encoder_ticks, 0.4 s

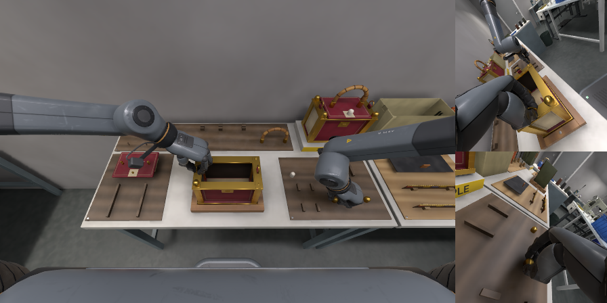R joints 84 75 -125 112 -115 75 -17, 357 -374 787, 1 0 -100, -17 -99 0, 11, tips 17 32 123, 25 60 124, 6 59 124, -13 40 59. L joints 88 79 -112 120 -50 30 113, 393 88 927, 1 -1 -100, 0 100 -1, 0, tips 16 -38 122, 24 -53 124, 6 -54 124, -13 -40 62. Torso joints 661. Base. Head 0 55. Camera 120 1 1405, 57 0 -82, 0 -100 0
3000,2901,625,3323,736,2896,1852,11,17,32,123,25,60,124,6,59,124,-13,40,59,3053,2947,773,3411,1474,2391,3338,0,16,-38,122,24,-53,124,6,-54,124,-13,-40,62,661,0,0,2048,2047,2674

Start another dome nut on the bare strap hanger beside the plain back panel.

3096,2983,631,3412,732,2954,1750,0,18,46,119,24,52,122,6,52,121,-13,41,57,3049,2939,771,3403,1474,2388,3338,0,23,-76,100,22,-34,113,6,-34,112,-13,-40,59,661,0,0,2048,2049,2674
